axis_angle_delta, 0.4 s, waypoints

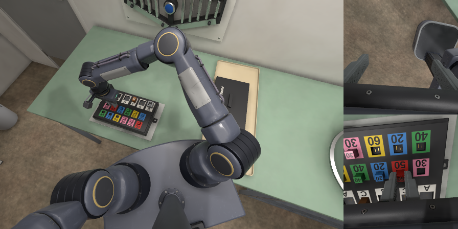R 442 171 74, 0 0 -100, 55 83 0, 13. L 171 461 356, 0 0 -100, 10 -99 0, 110. Base. Head -15 66. Camera 29 -13 744, 39 -11 -91, -26 -97 0

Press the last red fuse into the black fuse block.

right position: -0.2 0.1 -2.0; rotation: 0.59 -0.32 -0.74 0.3; gripper: 0.0
left position: -0.2 0.1 0.0
base: 0.0 0.0 0.0
